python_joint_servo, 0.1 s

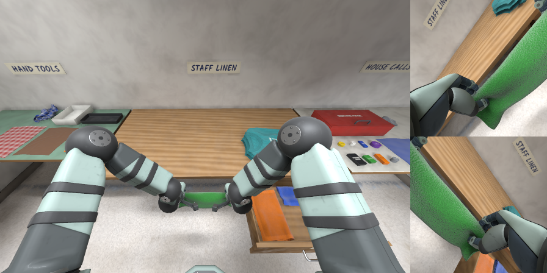R joints 117 0 30 125 39 39 21, 427 -107 893, 0 0 -100, 100 0 0, 12, tips 14 29 104, 19 54 106, 3 53 105, -11 49 103. L joints 111 11 40 124 50 42 15, 432 103 895, 1 0 -100, -100 0 -1, 7, tips 15 -31 103, 18 -51 105, 3 -51 105, -10 -49 102. Torso joints 795. Base. Head 0 42. Camera 134 -3 1535, 74 0 -67, 0 -100 0
right.servo_j([2.050, 0.001, 0.517, 2.186, 0.676, 0.680, 0.369])
right.gripper.move(0.012)
right.move_thumb(0.014, 0.029, 0.104)
right.move_index(0.019, 0.054, 0.106)
right.move_middle(0.003, 0.053, 0.105)
right.move_ring(-0.011, 0.049, 0.103)
left.servo_j([1.934, 0.187, 0.700, 2.165, 0.877, 0.724, 0.267])
left.gripper.move(0.007)
left.move_thumb(0.015, -0.031, 0.103)
left.move_index(0.018, -0.051, 0.105)
left.move_middle(0.003, -0.051, 0.105)
left.move_ring(-0.010, -0.049, 0.102)
torso.move(0.795)
base.move(0.000, 0.000, 0.000)
head.move(0.001, 0.732)

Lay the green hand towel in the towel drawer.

right.servo_j([2.049, 0.000, 0.518, 2.182, 0.676, 0.676, 0.369])
right.gripper.move(0.000)
right.move_thumb(0.016, 0.055, 0.091)
right.move_index(0.017, 0.035, 0.099)
right.move_middle(0.004, 0.045, 0.101)
right.move_ring(-0.010, 0.046, 0.102)
left.servo_j([1.933, 0.192, 0.698, 2.162, 0.871, 0.724, 0.259])
left.gripper.move(0.000)
left.move_thumb(0.016, -0.056, 0.091)
left.move_index(0.016, -0.034, 0.098)
left.move_middle(0.004, -0.042, 0.101)
left.move_ring(-0.010, -0.046, 0.101)
base.move(-0.005, -0.003, 0.000)
